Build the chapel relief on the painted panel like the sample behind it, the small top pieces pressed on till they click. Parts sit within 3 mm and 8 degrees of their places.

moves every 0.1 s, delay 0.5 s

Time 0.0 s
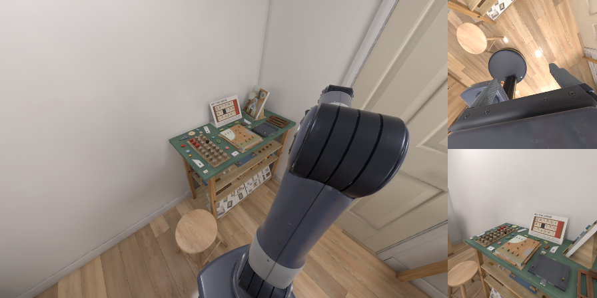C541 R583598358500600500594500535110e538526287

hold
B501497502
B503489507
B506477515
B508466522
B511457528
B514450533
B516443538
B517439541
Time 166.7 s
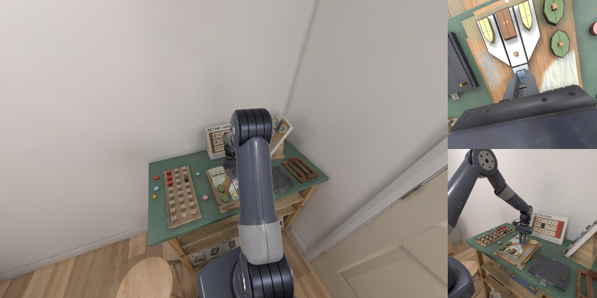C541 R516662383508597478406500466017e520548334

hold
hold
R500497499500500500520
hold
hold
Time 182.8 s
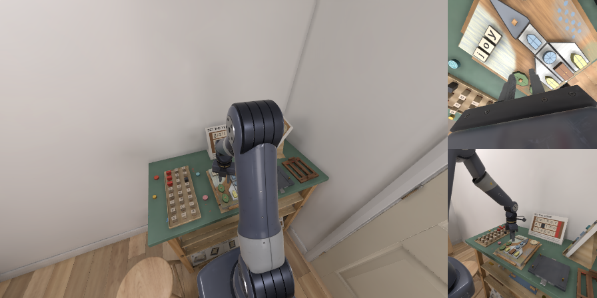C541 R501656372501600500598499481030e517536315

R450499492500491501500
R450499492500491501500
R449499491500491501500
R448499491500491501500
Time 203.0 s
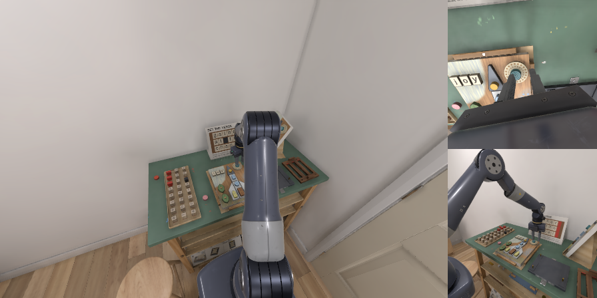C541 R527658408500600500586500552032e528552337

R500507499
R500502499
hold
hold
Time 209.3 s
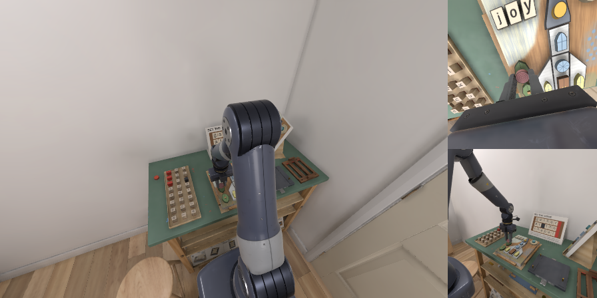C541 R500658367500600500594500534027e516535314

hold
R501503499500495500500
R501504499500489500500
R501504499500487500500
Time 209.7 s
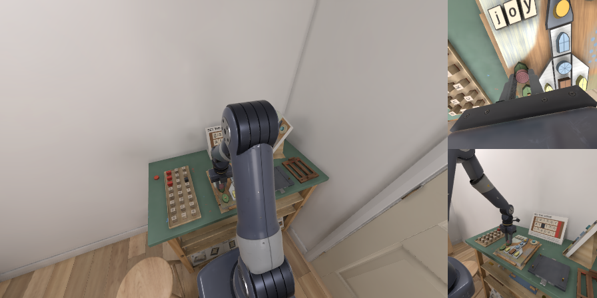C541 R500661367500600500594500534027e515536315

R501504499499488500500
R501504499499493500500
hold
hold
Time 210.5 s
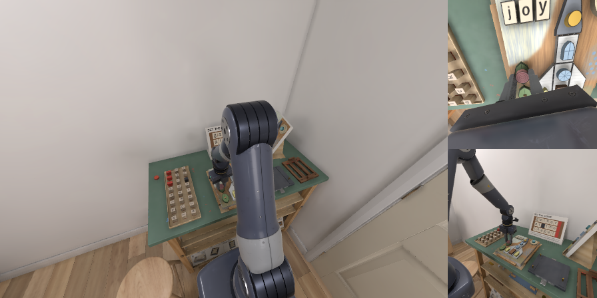C541 R499661367500600500586500551027e515536316

R501504499500517500500
R501504499499516500500
R501504499499510500500
hold
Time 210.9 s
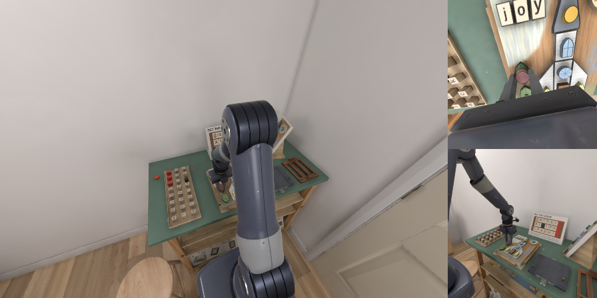C540 R499661367500600500591500542027e515536316

hold
R501504499500506500500
R501504499500511500500
R501503499500513500500
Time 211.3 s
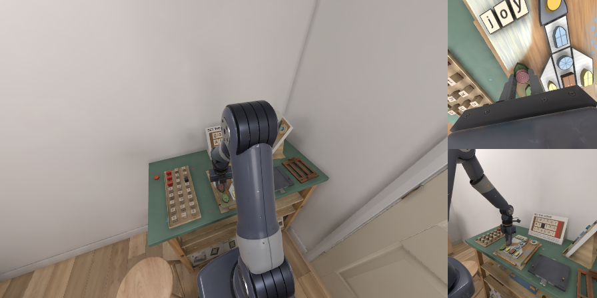C540 R499661367500600500598500519027e515537316

R501503499500512500500
R501503499500507500500
hold
hold
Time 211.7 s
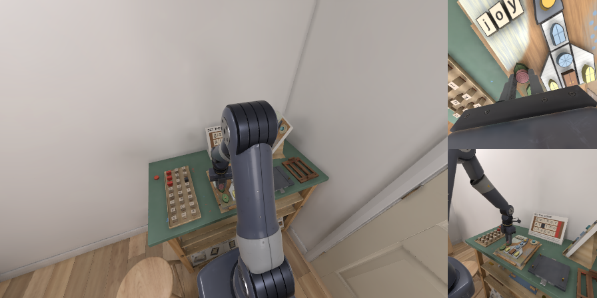C541 R499661367500600500599500513027e515537316

R501503499499506500500
R501503499499511500500
R501503499500512500500
R501503499500512500500
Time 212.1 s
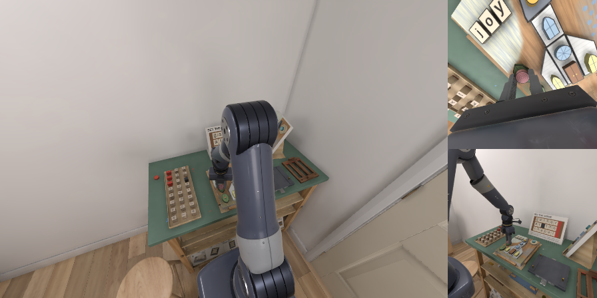C541 R499661367500600500600500497027e515536316

R501503499500508500500
hold
hold
R501503499500505500500
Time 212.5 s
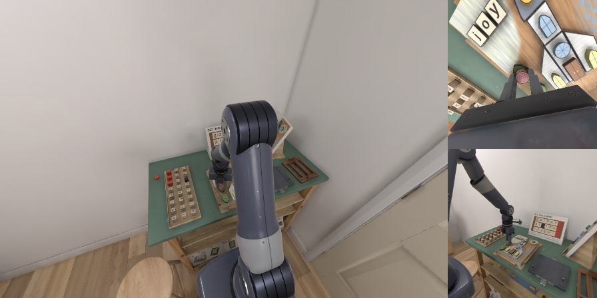C541 R500661367500600500599500489027e515537316

R501503499500511500500
R501503499500513500500
R501500499500512500500
R501500499500507500500
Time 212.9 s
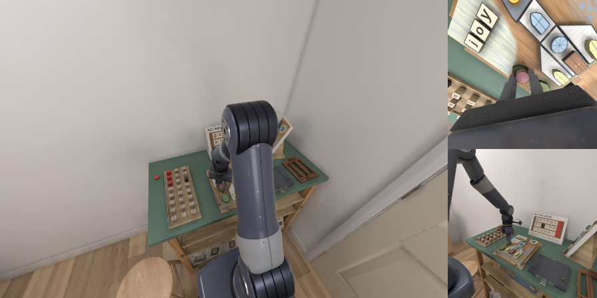C541 R500661367500600500597500478027e515537316

hold
hold
R501500499500500500510
R501500499500500500508
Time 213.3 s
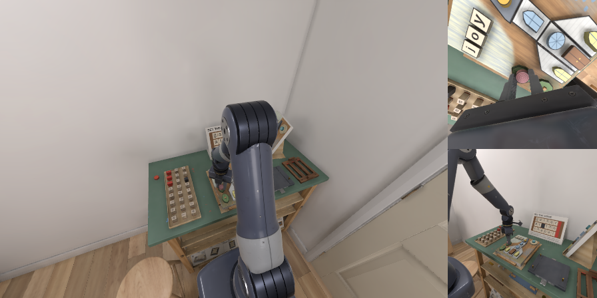C541 R500662367500600500594500465027e515537316

hold
hold
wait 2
R500498500
R500491500
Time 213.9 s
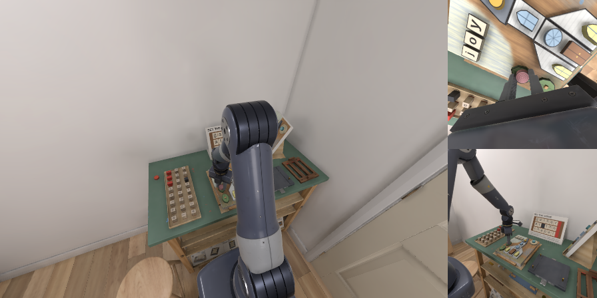C541 R500662367500600500591500459027e515537316

R499485501
R491489504
R483497507
R487504506
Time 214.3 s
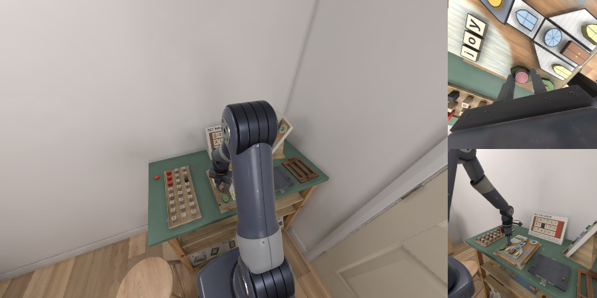C541 R500662367500600500591500459035e515537316

R496509502
R501512500
R501513500
R501512500
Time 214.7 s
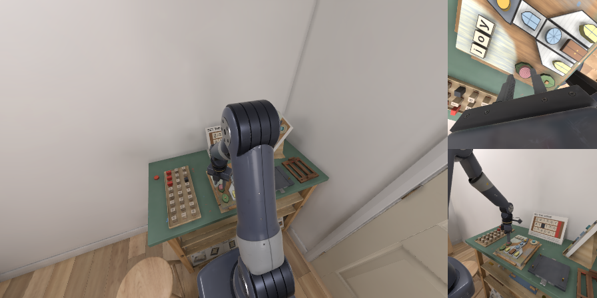C541 R497658368500600500591500459035e515535314

R501511499
R501507499
R501503499
R501502499
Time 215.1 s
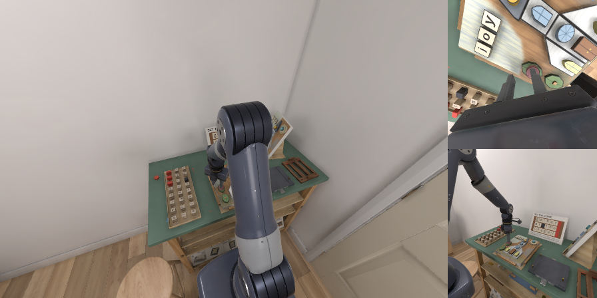C540 R495660369500600500591500459035e513537317

hold
hold
R501493499500500501503
R498485500500499500500
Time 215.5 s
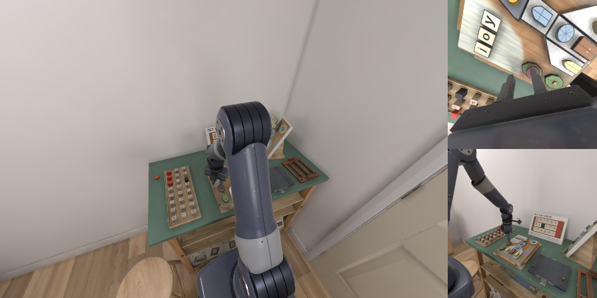C540 R494660369501600500591499459035e513538317

R482486505500495500500
R463495508500491500500
R452499511500489500500
R450499511500488501500
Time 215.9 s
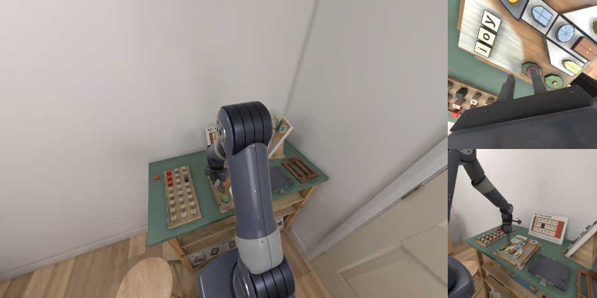C541 R495660369500600500591500459035e513537317

R449500512500487501500
R449500512500487501500
R448499511500487500500
R449499511500487500500
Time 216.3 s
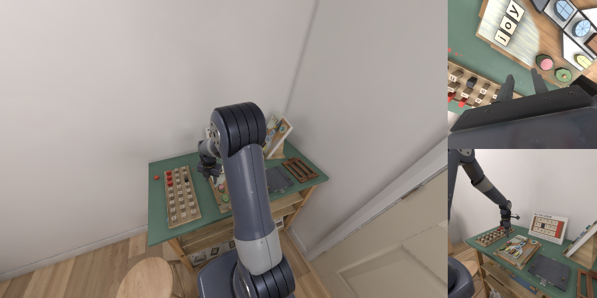C541 R484656372501600500595499468038e510537316

R449499512500487501500
R449499512500488501500
R450499511501488501500
R450500511501487501500
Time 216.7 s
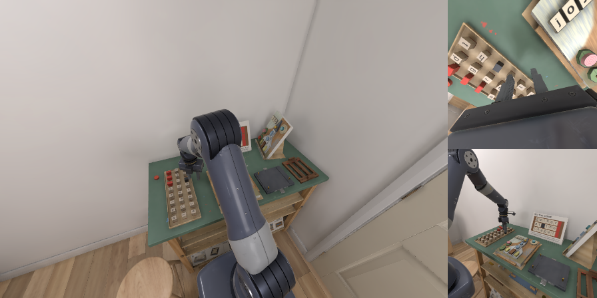C541 R461656377500600500599500487038e499544320

R450500511500487501500
R451501511500488500500
R454506510500488500500
R460512509500488501500
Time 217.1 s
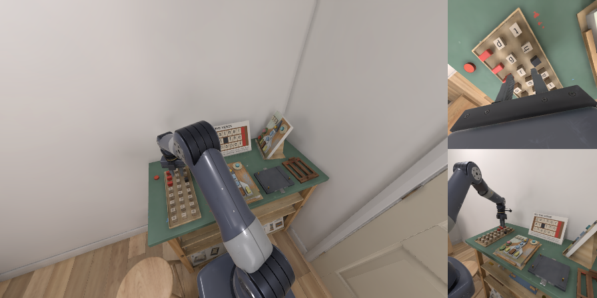C541 R438656382501600500600499506038e487554325

R473520507501493501500
R486524504501498501500
R495515501
R499504501
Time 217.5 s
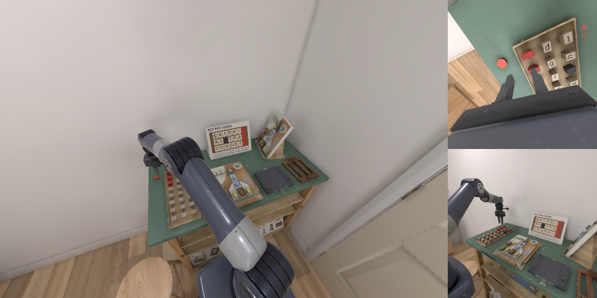C541 R416657387501600500597499526038e474570329

hold
hold
hold
hold
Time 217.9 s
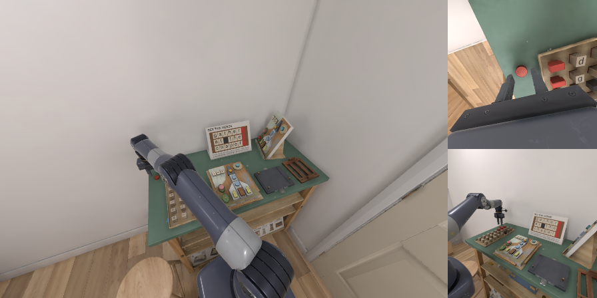C541 R405666390501600500594499534038e466589332

R502499499
R502498499
hold
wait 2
R501505499
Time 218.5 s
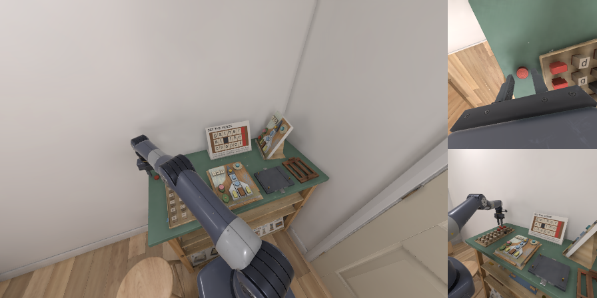C541 R405666390500600500594500534038e466591333

R501510498
R501512498
R501509499
R501505500
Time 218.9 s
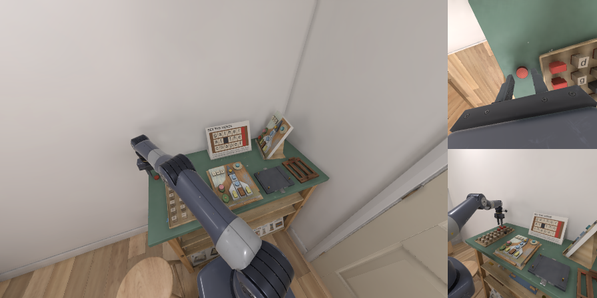C541 R405666390500600500594500534038e466590333

hold
hold
hold
R501499499500500500462
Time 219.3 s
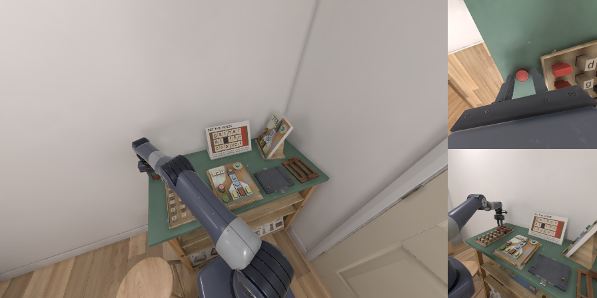C541 R405670389500600500594500534038e465591333

hold
hold
hold
hold
hold
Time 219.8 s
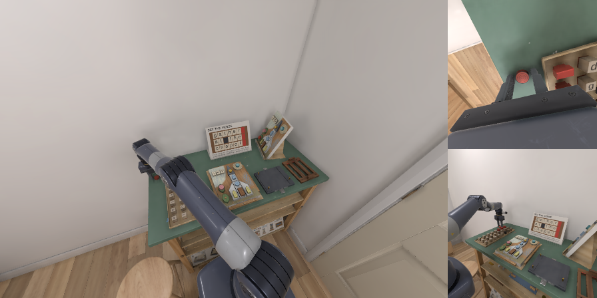C541 R405671390500600500594500534038e465592333

R501494500
R501485500
R507474497
R516466494
R528468490
R540479485
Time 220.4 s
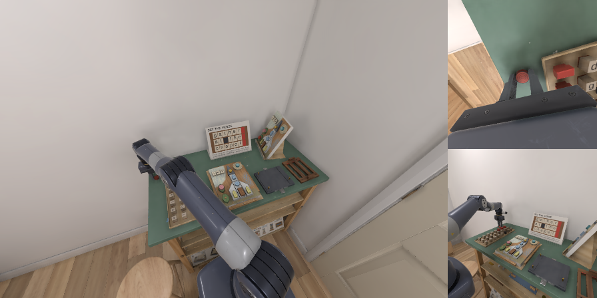C541 R405671389500600500594500534027e465592333

R548489481
R551495480
R553498480
R552499481
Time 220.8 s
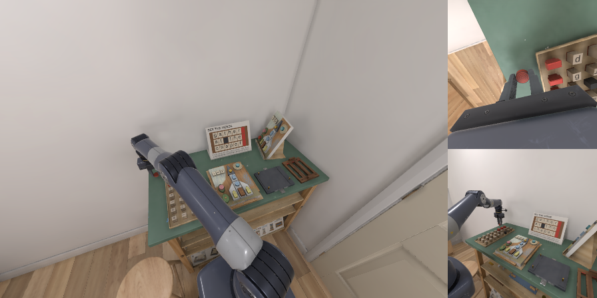C541 R408661388500600500594500534027e468583331

R551500481
R553500480
R552499480
R551499481
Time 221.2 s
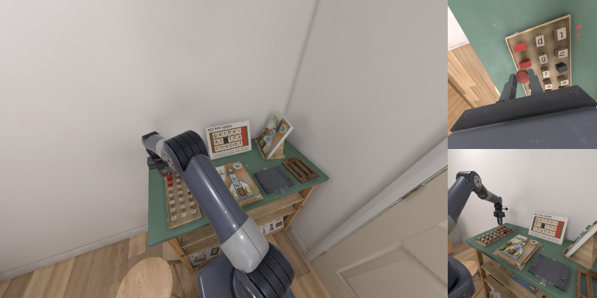C541 R427656381500600500594500534027e480560325

R551499481
R551499481
R550500481
R551500481
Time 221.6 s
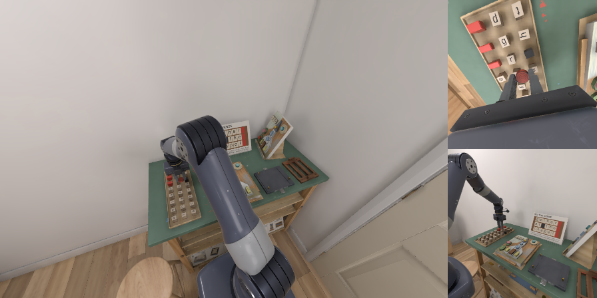C541 R450656373500600500594500534027e492546319

R551500481
R551500481
R546503483
R537507486
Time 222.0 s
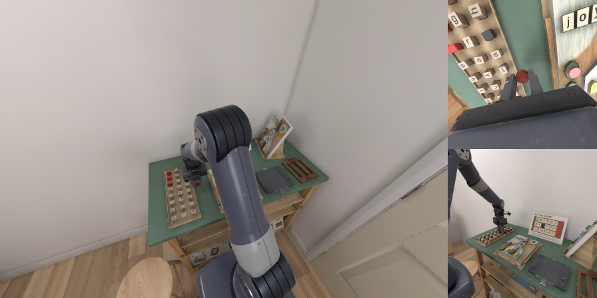C541 R472655365500600500594500534027e504538313

R525507490
R511503496
hold
hold
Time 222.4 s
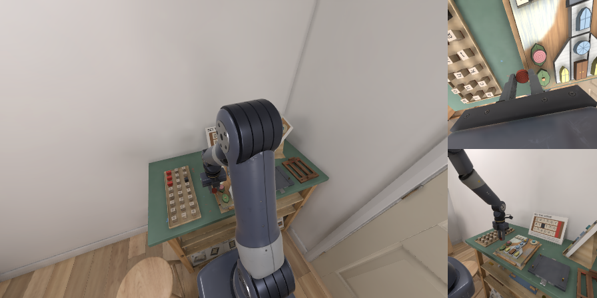C541 R494656357500600500594500534027e515532306

hold
hold
hold
R500500500
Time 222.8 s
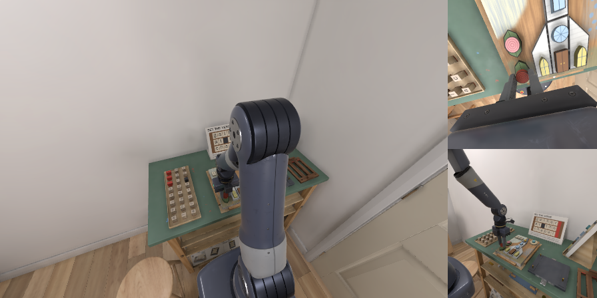C541 R505658352500600500594500534027e519531305

hold
R500500500
R500500500
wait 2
R501504499
R501507499
R500507499
R500505500
R501503500
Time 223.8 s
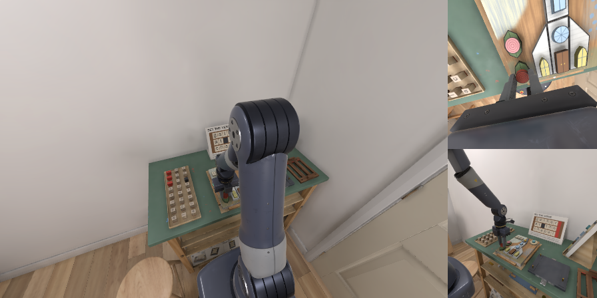C541 R505658353500600500594500534027e519531305

hold
hold
R501503499500494500500
R501504499500489500500
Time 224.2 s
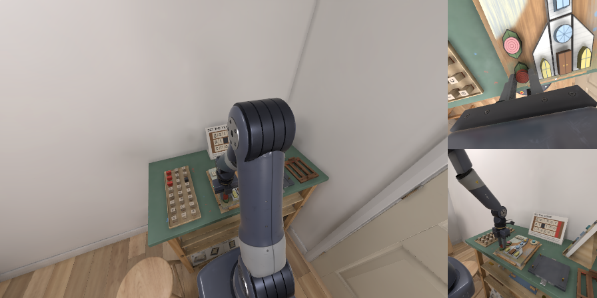C541 R505661352500600500594500534027e518532307

R501504499500487500500
R501504499500488500500
R501504499499493500500
hold
hold
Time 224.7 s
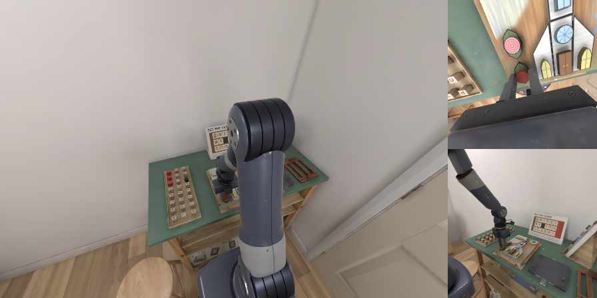C540 R505661353500600500593500537027e518532307

R501504499500507500500
R501504499500514500500
R501504499500517500500
R501504499499517500500
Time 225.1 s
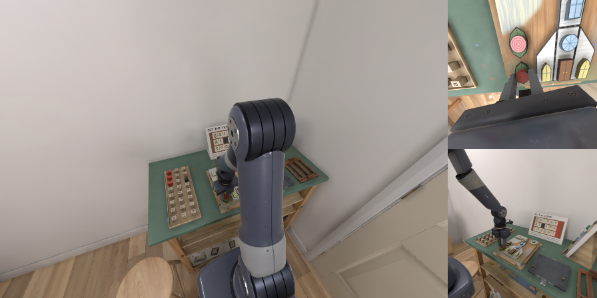C540 R505661353500600500586500551027e518532307

R501504499499517500500
R500504499500516500500
R500504499500510500500
hold
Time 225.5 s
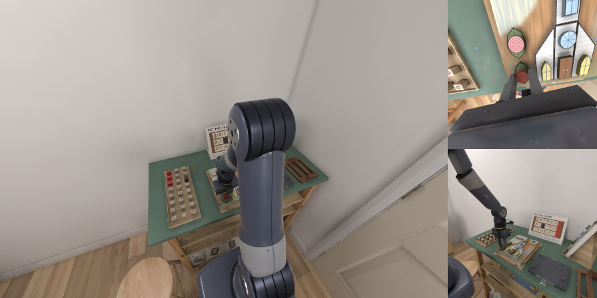C540 R505661353500600500591500542027e518532307

hold
R501504499499506500500
R501504499499511500500
R501504499500513500500
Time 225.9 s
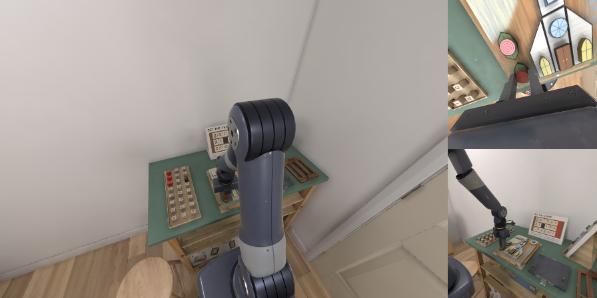C540 R505661353500600500598500519027e518532307

R501504499500512500500
R501504499500508500500
hold
hold
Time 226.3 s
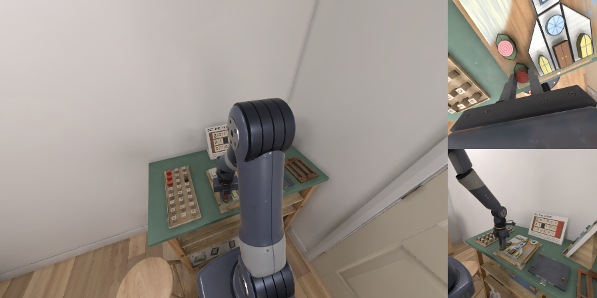C540 R505661353500600500599500513027e518532307

R501504499499505500500
R501504499499511500500
R501504499500513500500
R501504499500512499500
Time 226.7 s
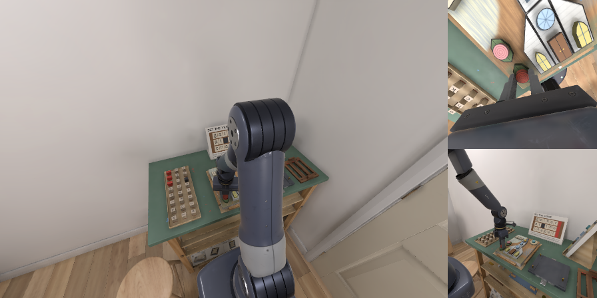C540 R505661353500600500600500497027e518532307

hold
R501504499499503500500
hold
R501504499500500500500
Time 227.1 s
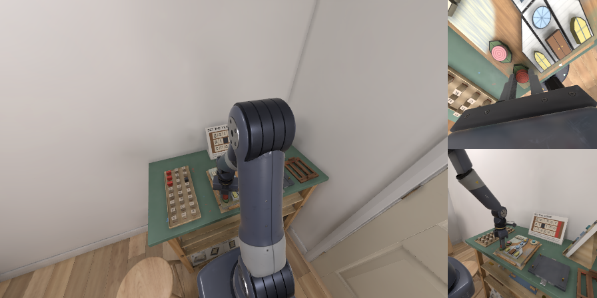C541 R505661353500600500599500489027e518532307

hold
hold
R501504499499505500500
R501504499499511500500
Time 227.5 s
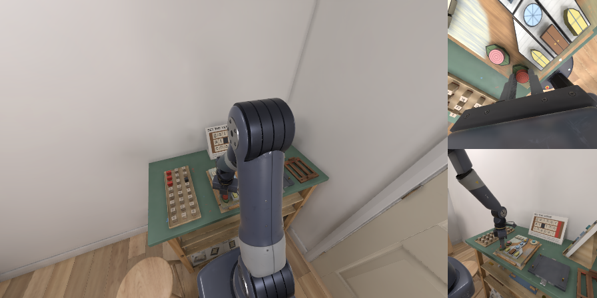C540 R505661353500600500597500478027e518532307

R501504499500513500500
R501503499500512500500
hold
R500501500500503500500
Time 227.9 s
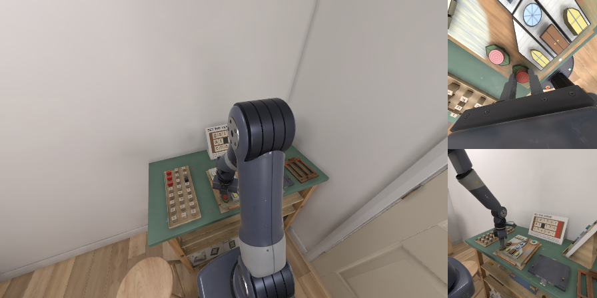C540 R505661353500600500597500477027e518532307

R500501500500501500500
hold
R500501500500500500510
R500501500500500500508
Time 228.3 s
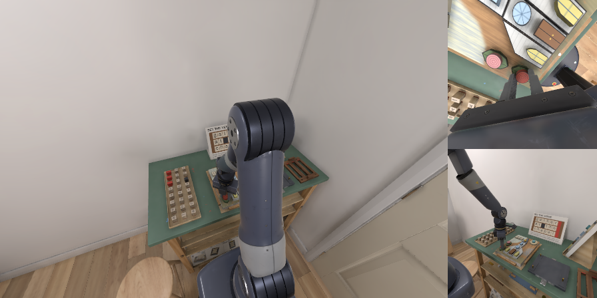C541 R505662352500600500592500461027e518532308

hold
hold
R501498500
R501491500
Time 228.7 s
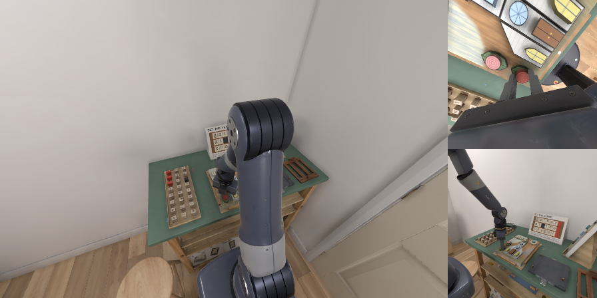C541 R505662352500600500591500459027e518532308

R499485500
R491489504
R483497507
R487505505
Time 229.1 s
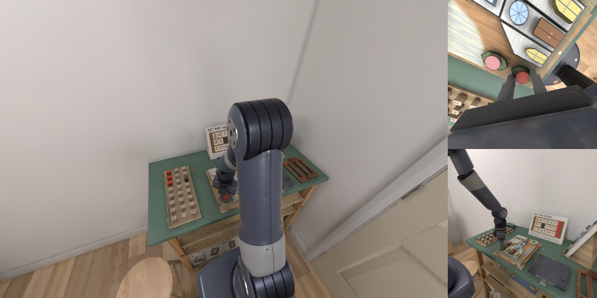C541 R505662352500600499591500459035e518532308

R496509502
R501512500
R501513500
R501512499
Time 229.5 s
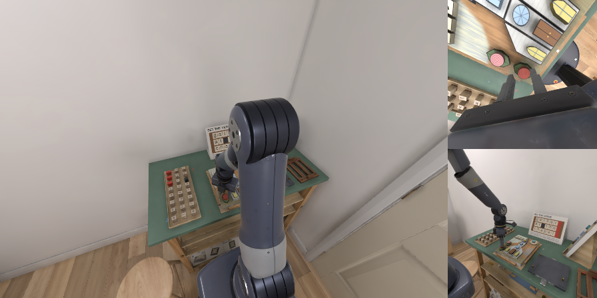C540 R503658353500600500591500459035e518531305

hold
R501507499
R501503499
R501502499
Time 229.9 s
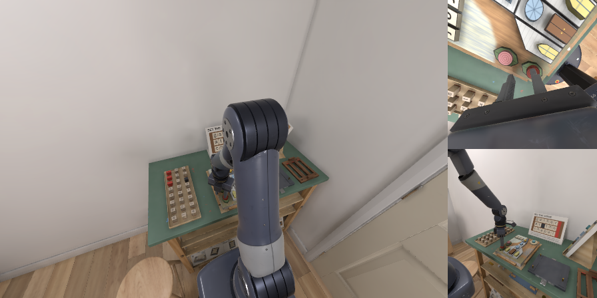C541 R500660355500600500591500459035e516533309

hold
R501502499501500501500
hold
hold
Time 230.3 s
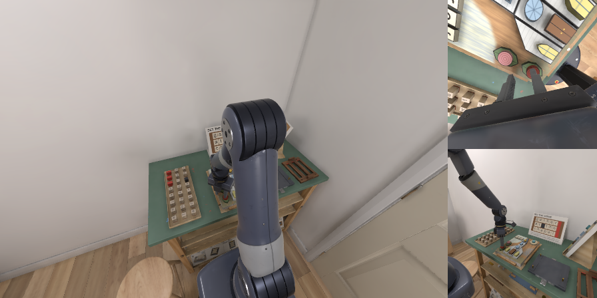C540 R500660355501600499591499459035e516533309

R501493499500500500540
R500483500500499500540
R495475504500493501540
R490473508500486501540
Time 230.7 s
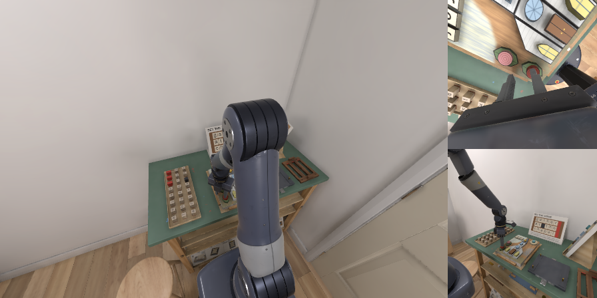C541 R500660355500600500591500459035e516533308

R488473510500483500535
R487473510500483500500
R488474509500483500500
R488473510500483500500
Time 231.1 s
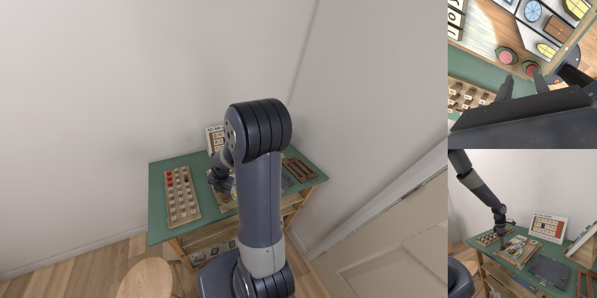C541 R500657355500600500592500460046e517531305

R488473510500483500500
R488473510500484500500
R488473510500484500500
R488474510500483500500
